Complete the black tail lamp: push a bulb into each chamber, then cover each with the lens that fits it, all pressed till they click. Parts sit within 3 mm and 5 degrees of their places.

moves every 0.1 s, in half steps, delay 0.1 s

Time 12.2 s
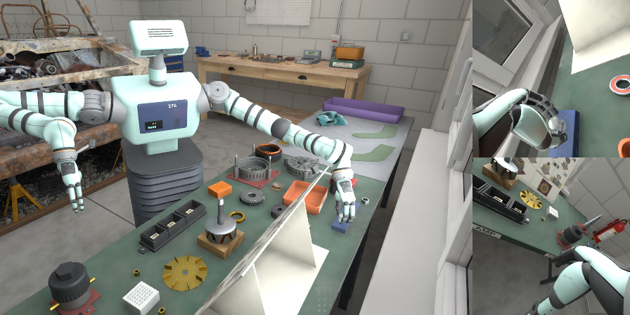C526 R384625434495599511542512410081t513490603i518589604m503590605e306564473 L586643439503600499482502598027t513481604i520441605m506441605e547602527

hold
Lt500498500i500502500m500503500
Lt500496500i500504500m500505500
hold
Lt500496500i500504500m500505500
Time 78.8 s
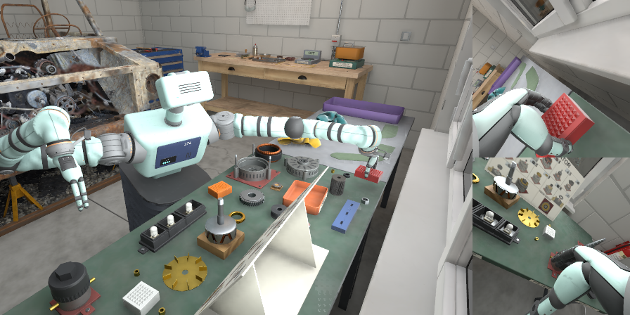C526 R395611417492599510559513420081t513490603i518589604m503590605e323601452 L633635504500600500435500424052t513494604i520429605m505429605e561603535

L436424485500522500500e507470547
L418446476500522500500
L405466471499522501500e500470543
L400480471500524503500e496462538
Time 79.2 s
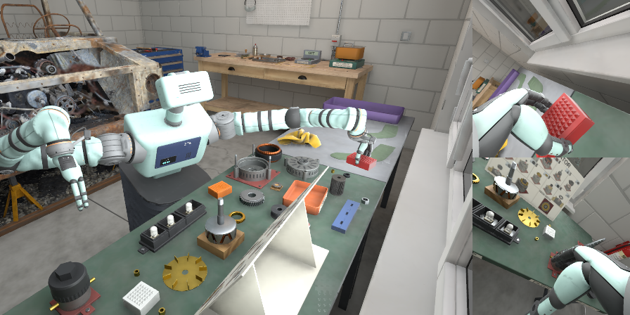C526 R395611417492599510559513420081t513490603i518589604m503590605e323601452 L619621499501600500423501436052t513494604i520430605m505429605e562596546

L397490471500524503500e493458528
Re501492501 L397496471500522503500e490458516
L396496469500522503500e487454503
Re505508490 L398502470501522504500e489464496
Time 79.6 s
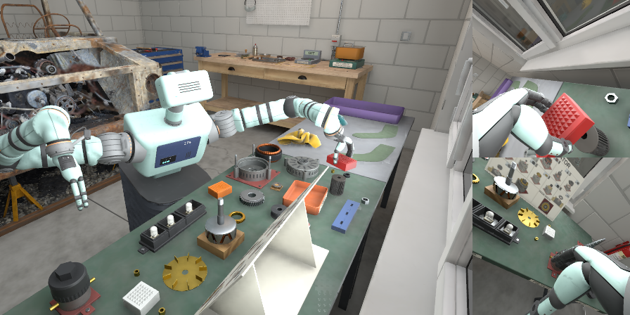C526 R395611417492599510559513420081t513490603i518589604m503590605e323600453 L597620493502600500413502451052t513494604i520430605m505429605e561586554

L400496468500524503500e485456489
L397498468500524503500e484458482
L396498469500522503500e484462476
L398498470500522503500e482460471
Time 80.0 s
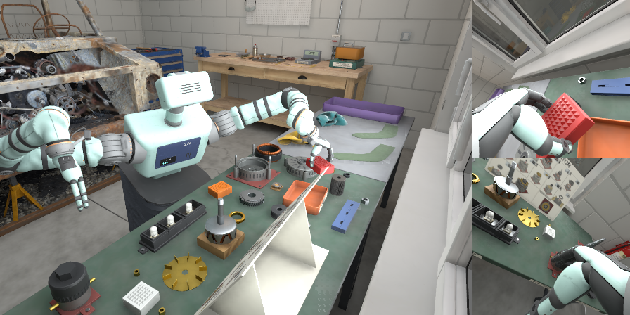C526 R395611417492599510559513420081t513490603i518589604m503590605e323601452 L575620486501600500406501467052t513494604i520430605m505429605e558577554

L398498470500522503500e481464463
L398498470500524503500
L397498468500524503500
L397498468501522501500
